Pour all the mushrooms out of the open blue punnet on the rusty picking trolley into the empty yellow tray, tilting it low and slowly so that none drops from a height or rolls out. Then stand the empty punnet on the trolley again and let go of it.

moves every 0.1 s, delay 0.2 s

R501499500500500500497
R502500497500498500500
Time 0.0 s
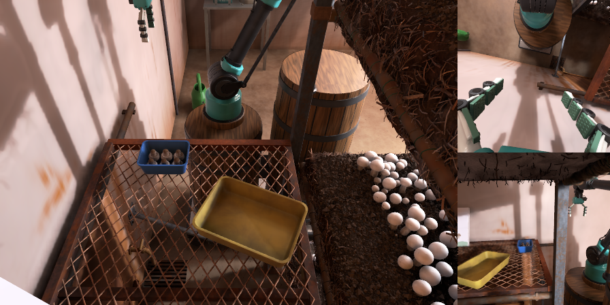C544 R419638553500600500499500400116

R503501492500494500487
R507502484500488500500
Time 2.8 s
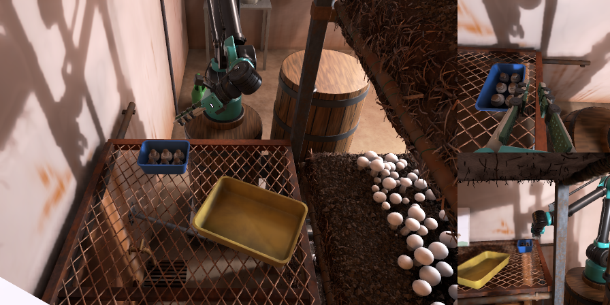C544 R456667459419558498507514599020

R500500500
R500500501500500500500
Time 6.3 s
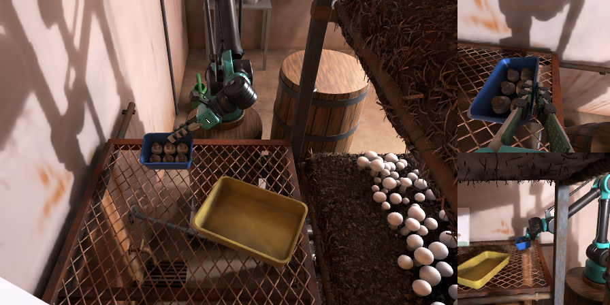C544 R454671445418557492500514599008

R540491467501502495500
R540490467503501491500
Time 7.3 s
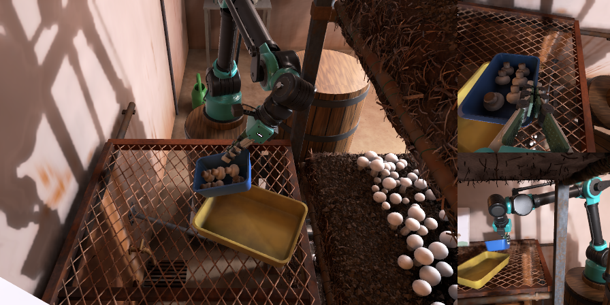C544 R499659408447585502512505599002

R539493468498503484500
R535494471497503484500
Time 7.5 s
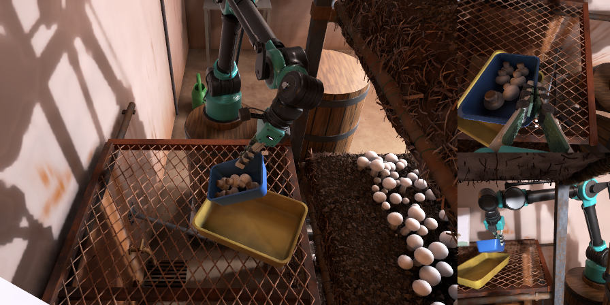C544 R508657401458591502514504599002

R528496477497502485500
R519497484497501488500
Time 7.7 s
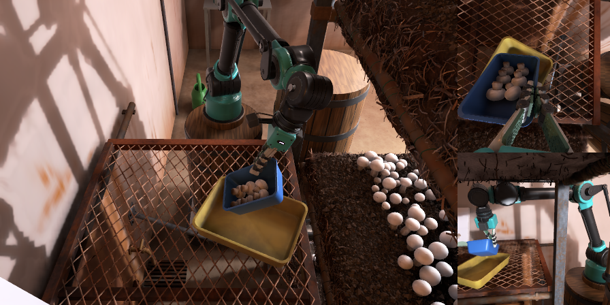C544 R516656394469595503516503599002

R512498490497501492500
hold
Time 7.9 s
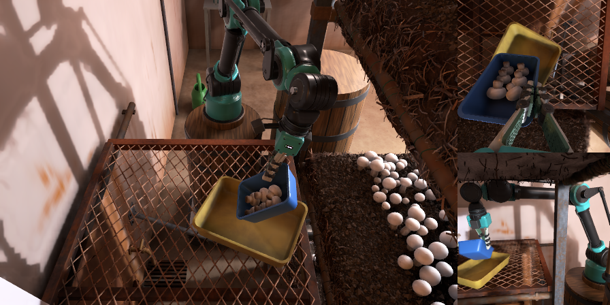C544 R523655389480598501518503598002

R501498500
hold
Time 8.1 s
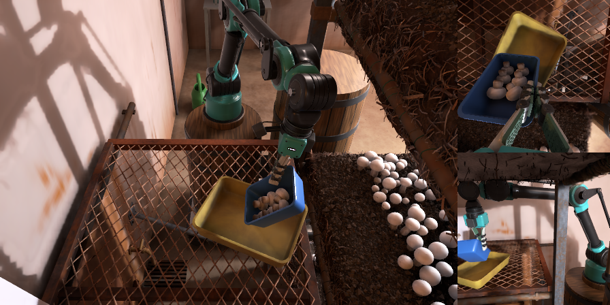C544 R524655387483599500519503598002

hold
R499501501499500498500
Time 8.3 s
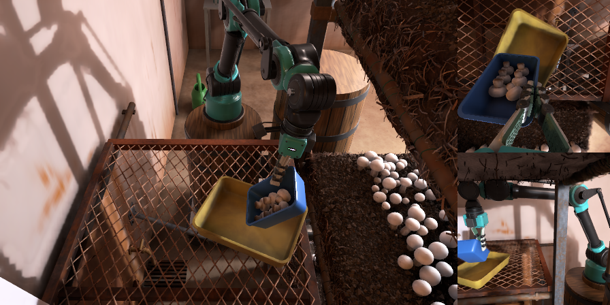C544 R524655387483599500519504598002

R498505501499500497500
R497510502498501494500
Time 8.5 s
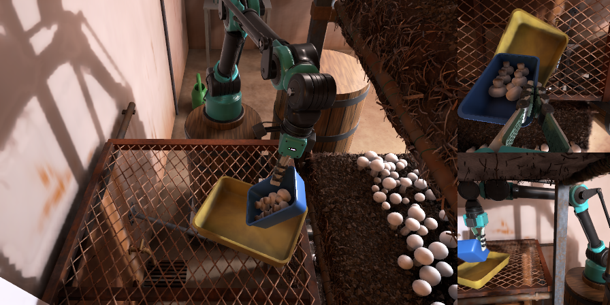C544 R524656387485599499519504598002

R496514503497501492500
R495518503496501490500
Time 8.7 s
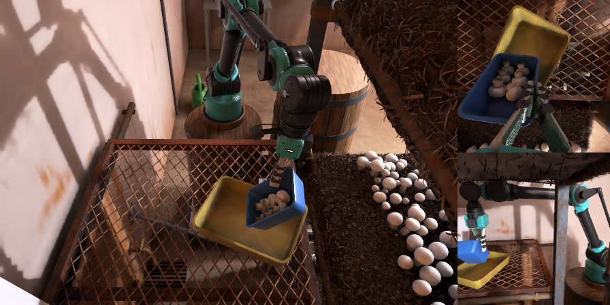C544 R523658387489599498520504598002

R494520503496501489500
R494517503497500489500
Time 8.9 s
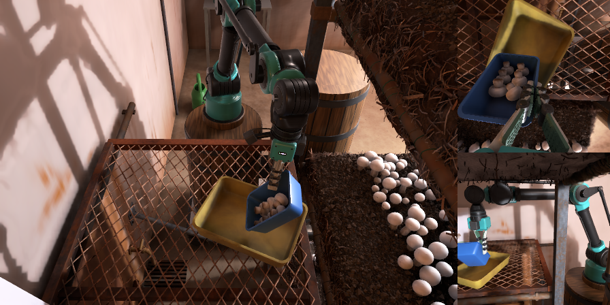C544 R522663388496600495521505598002

R495513503497500490500
R496509502497500490500
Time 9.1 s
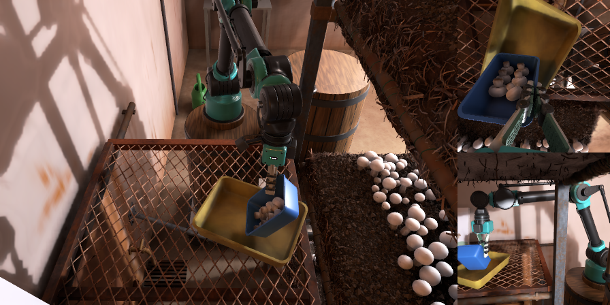C544 R521667388505600493521506598002

R495505502498500490500
R495502502498500490500
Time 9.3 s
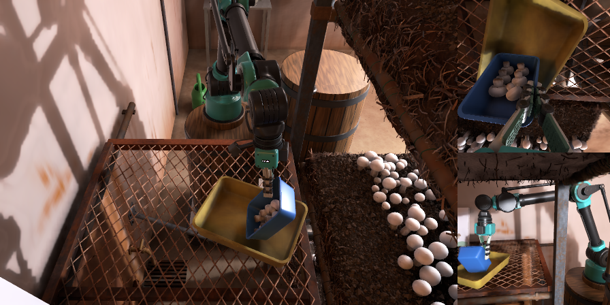C544 R520670389512599491522506597002

R495501502498500490500
R495501502499500490500
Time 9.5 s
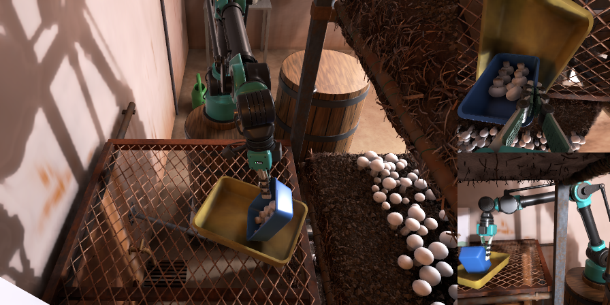C544 R519671389520597490522506597002

R495501501499500490500
R495501501499500490500
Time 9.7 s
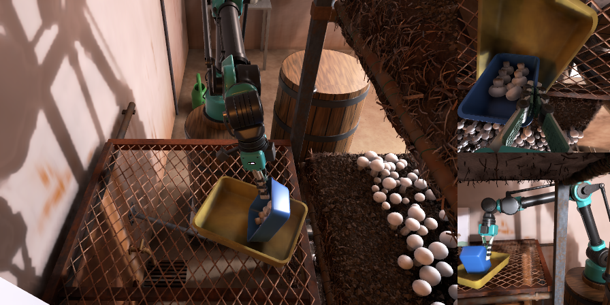C544 R517671389528595489522505597002

R495501502499500489500
R495499502499501489500
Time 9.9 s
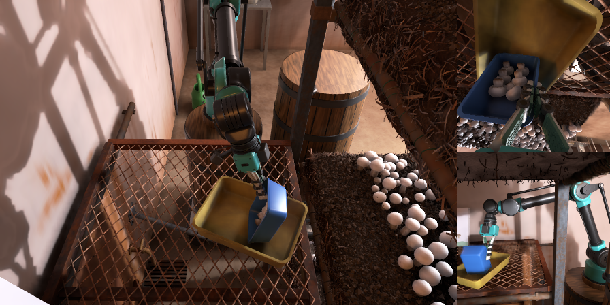C544 R516672389535593488523504597002

R495497501499500490500
R495497501499500490500
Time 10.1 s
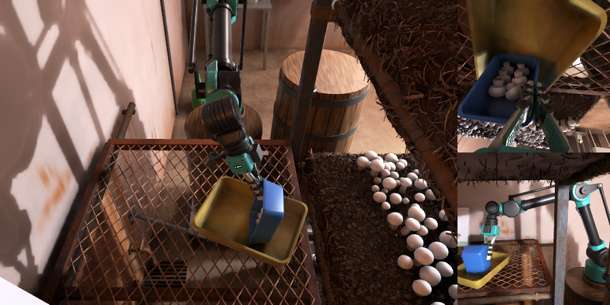C544 R515672389543589488524502597002

R496498501499500490500
R496498502499500490500
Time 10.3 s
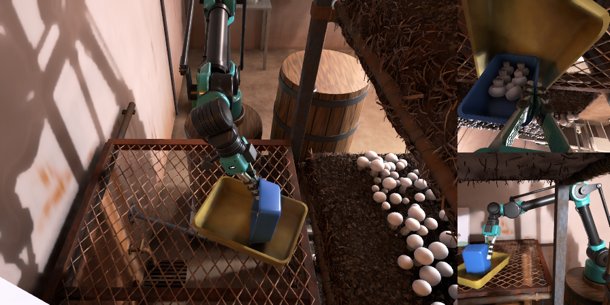C544 R514672389550586487524501597002

R497498502499500490500
R497498501499500490500
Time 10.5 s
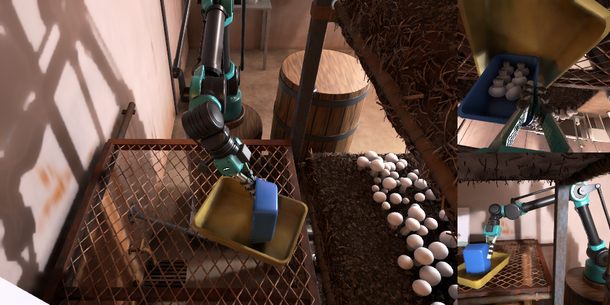C544 R513672389556581487524500597002

R497498501499500490500
R496497501499500489500
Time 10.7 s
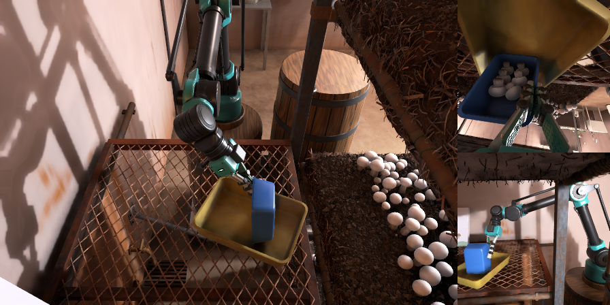C544 R512672389564575486524498597002

R497497501499500489500
R497497501499500490500
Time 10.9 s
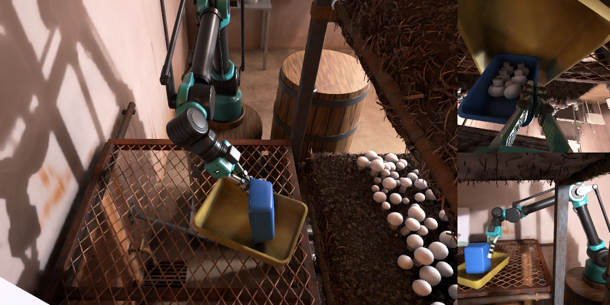C544 R512671390569571486523497597002

R498496502499500490500
R498496502499500490500
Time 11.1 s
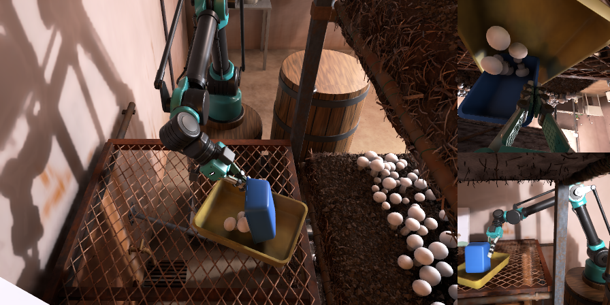C544 R511671389574565485523496597002

R498497501499500490500
R499496501499500489500
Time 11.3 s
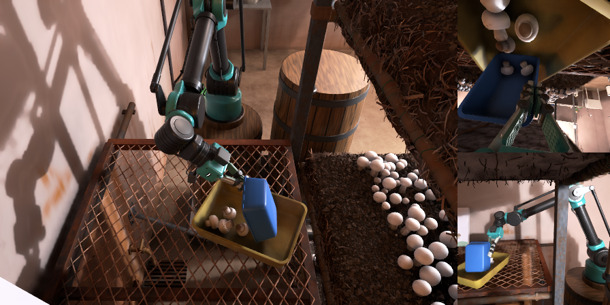C544 R510670390579559484523495597002

R499495501499500489500
R499495501499500490500
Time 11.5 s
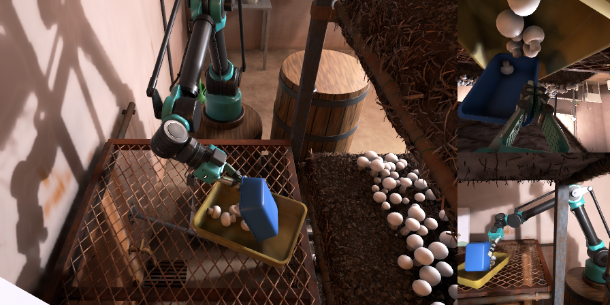C544 R510670390584552484523494597002

R500496501499500491500
R500497501499500492500
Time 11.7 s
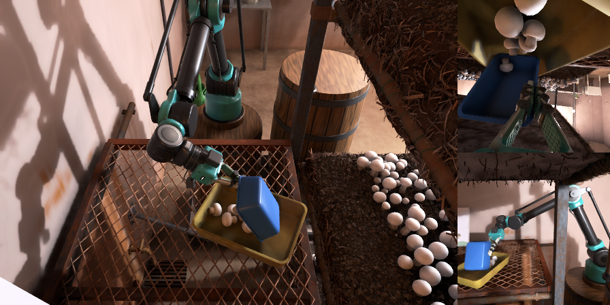C544 R509669390588546484522492597002

R500497501499500495500
hold
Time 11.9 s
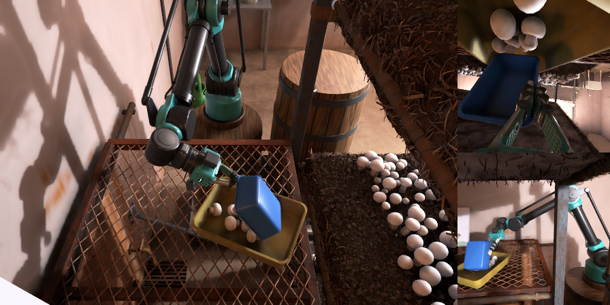C544 R509668390590540483522492597002

R500498501500500499500
hold
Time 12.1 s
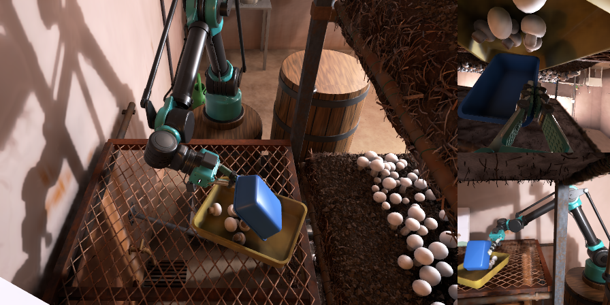C544 R509668390591538483522492597002

hold
R501499501
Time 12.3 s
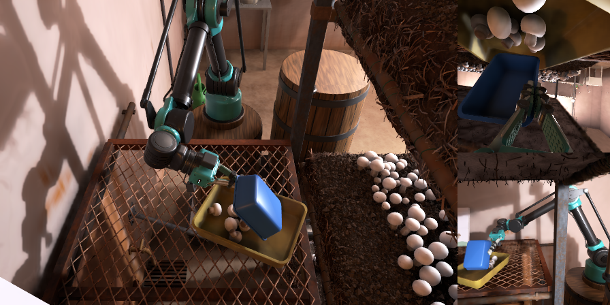C544 R509668390591537483522491597002

hold
hold
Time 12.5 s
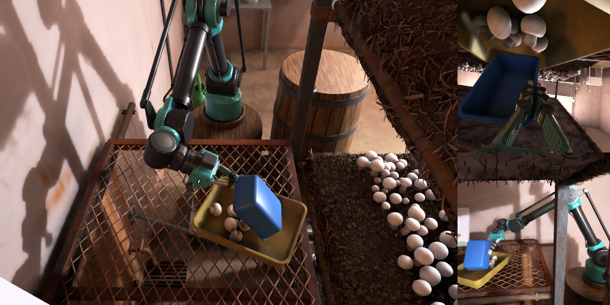C544 R509668390591537483522491597002

R502499501
hold
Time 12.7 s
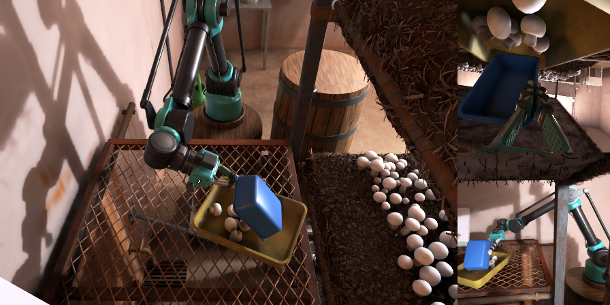C544 R509668390591537483522491597002

hold
R500498501
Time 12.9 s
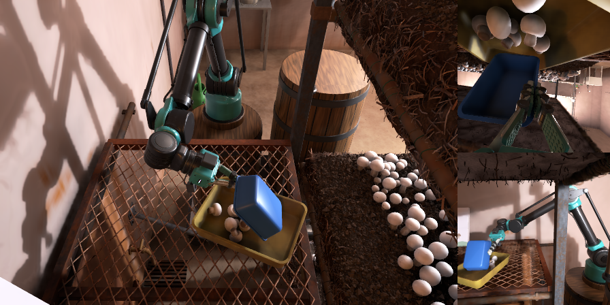C544 R510668390591538483522491597002

hold
R500497501500500502500
R500495502500500504500
R501491502500500508500
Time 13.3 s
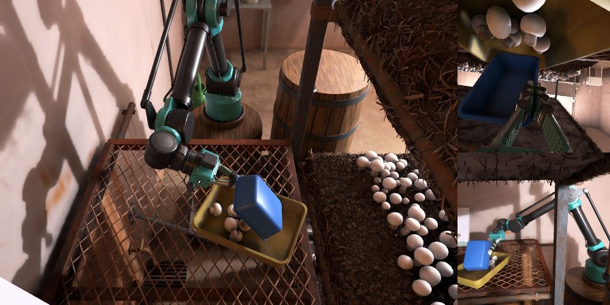C544 R509668390591538483522491597002

R501487501501500512500
R500484501502500515500
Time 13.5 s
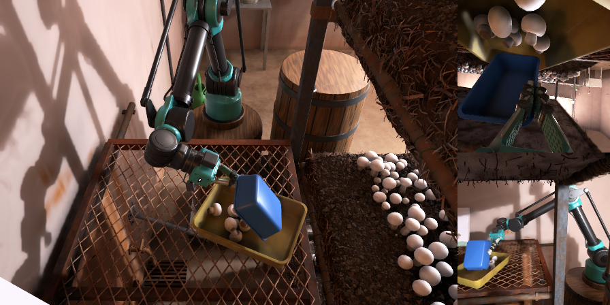C544 R509667390588544483522493597002

R500483501501500517500
R498484503501500518500
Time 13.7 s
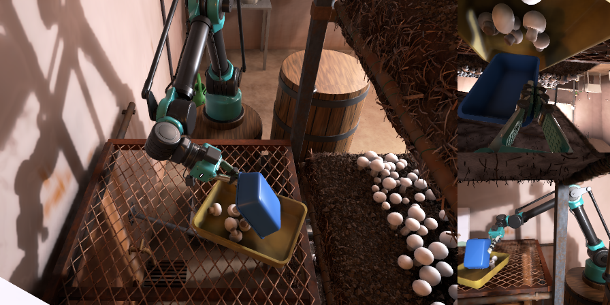C544 R509664390585551484522493597002

R495485506501500518500
R492487510501499518500
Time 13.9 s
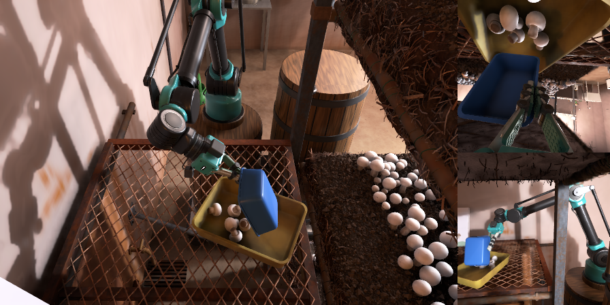C544 R509661390577562485523495597002

R487490515501499518500
R481494521501500517500
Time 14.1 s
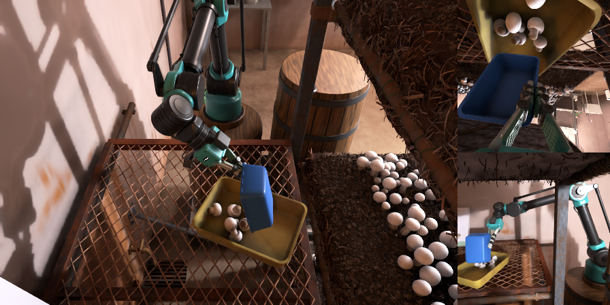C544 R507658391567572486523498597002

R476497526501499518500
R472498531502499518500
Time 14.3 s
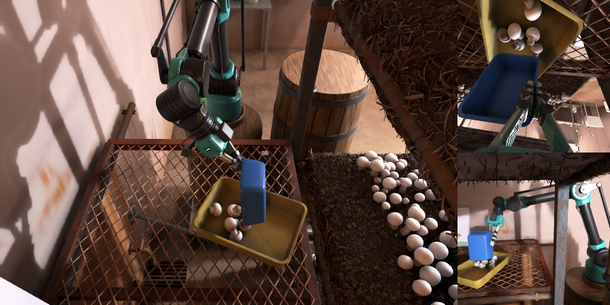C544 R504656395557581487523500597002

R469498534502499518500
R467497535501499518500
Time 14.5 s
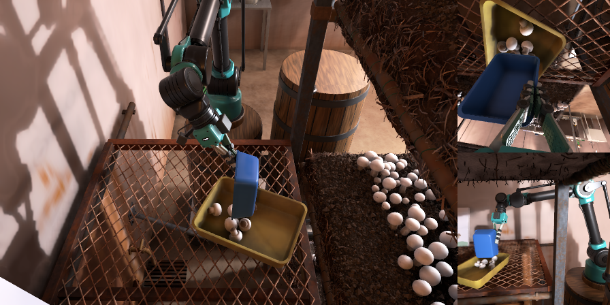C544 R498656401546588488522502598002

R467497536501499519500
R467498536502499519500
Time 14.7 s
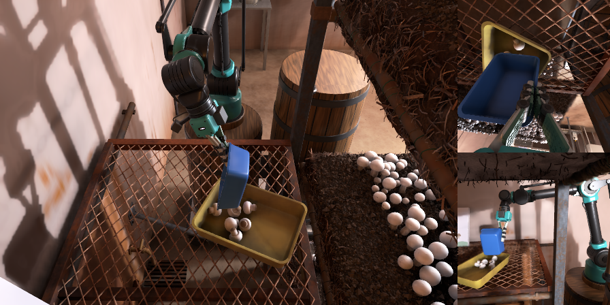C544 R489655410530595489520505598002

R467498536502499519500
R467499535501499518500
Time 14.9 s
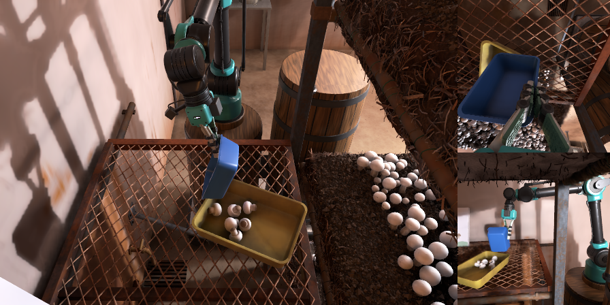C544 R483655416520597490519506598002

R467500536501499518500
R467501536501499519500
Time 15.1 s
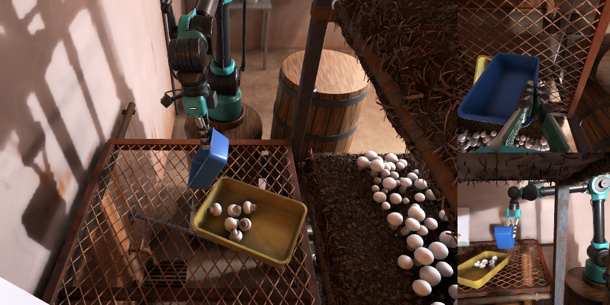C544 R474655425503600491517509598002

R467502536501499519500
R468503534501499519500
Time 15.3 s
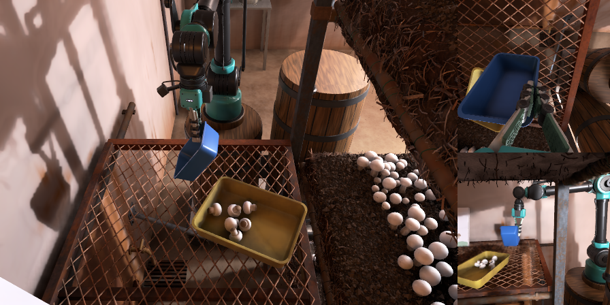C544 R468655431493599491516510598002

R471505531501499518500
R476509527501500518500
